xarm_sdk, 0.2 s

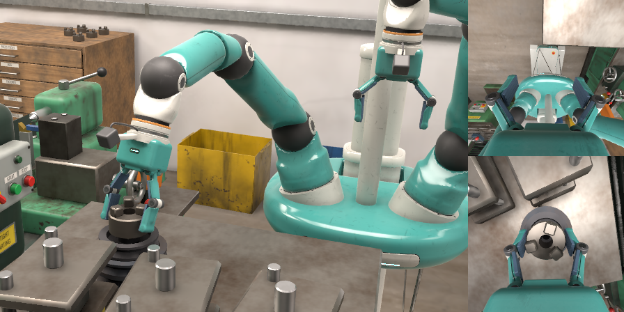R 680 -351 95, 39 -10 -91, -24 -97 0, 65. L 439 33 234, 0 0 -100, 0 -100 0, 96. Camera 1441 31 510, -91 -25 -34, -28 96 4
right.set_servo_cartesian([679.6, -350.7, 94.9, 179.8, -23.9, -13.8])
right.set_gripper_position(579)
left.set_servo_cartesian([438.7, 32.8, 233.5, 179.9, 0.1, 0.0])
left.set_gripper_position(850)

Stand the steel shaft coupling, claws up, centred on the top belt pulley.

right.set_servo_cartesian([679.1, -350.2, 93.4, 179.9, -24.0, -13.8])
right.set_gripper_position(494)
left.set_servo_cartesian([438.1, 33.1, 233.8, 179.9, 0.0, 0.0])
